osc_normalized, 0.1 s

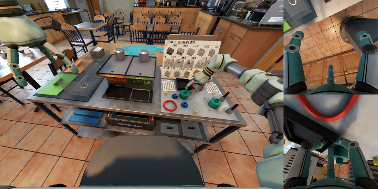R 614 -341 32, 5 40 -91, -99 14 1, 18, tips 0 -17 146, 15 8 147, -14 8 147. L 403 321 321, 0 0 -100, 0 -100 0, 142, tips 0 82 147, 71 -41 147, -71 -41 147. Base. Camera 106 0 501, 69 0 -72, 0 -100 0

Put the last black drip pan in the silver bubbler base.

[0.000, 0.000, 0.000, 0.000, 0.000, 0.000, 0.88, 0.000, 0.020, 0.000, -0.016, -0.009, 0.001, 0.016, -0.013, 0.001, 0.000, 0.000, 0.000, 0.000, 0.000, 0.000, -1.00, 0.000, 0.000, 0.000, 0.000, 0.000, 0.000, 0.000, 0.000, 0.000, 0.000, 0.000, 0.000]
